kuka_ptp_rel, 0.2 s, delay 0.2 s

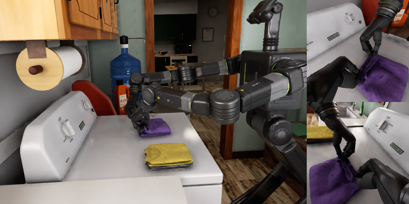R joints 79 12 -69 32 100 -75 -25, 613 -83 950, -40 16 -90, 67 73 -17, 0, tips 15 43 124, 22 53 126, 2 50 126, -12 47 122, -27 49 109. L joints 75 22 -74 68 80 -60 30, 588 21 952, -29 -31 -91, -92 35 17, 0, tips 15 -40 125, 22 -53 126, 4 -56 124, -12 -48 120, -28 -50 109. Torso joints 330. Base. Camera 593 1048 1353, -4 -96 -26, -100 5 -2

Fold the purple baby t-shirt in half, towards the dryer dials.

R: PTP_REL {A1 -0.16, A2 -0.40, A3 0.14, A4 -0.79, A5 -0.05, A6 0.37, A7 -0.72}
L: PTP_REL {A1 -0.06, A2 -0.09, A3 -0.25, A4 0.09, A5 -0.70, A6 0.42, A7 0.23}
